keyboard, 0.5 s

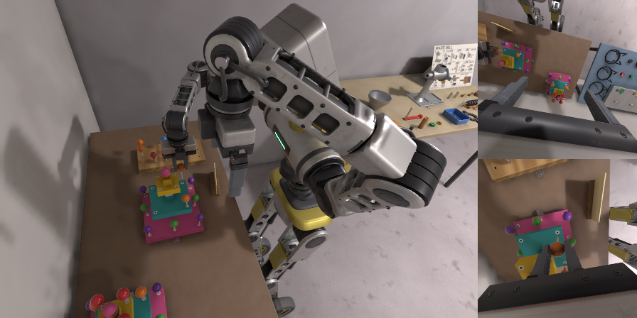R -148 752 686, 0 100 0, 96 -1 29, 26. L 7 356 337, 0 100 0, 30 0 -96, 110. Base. Camera 962, 6 71 70, 100 -9 0

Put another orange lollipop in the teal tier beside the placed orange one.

R> f31 x3
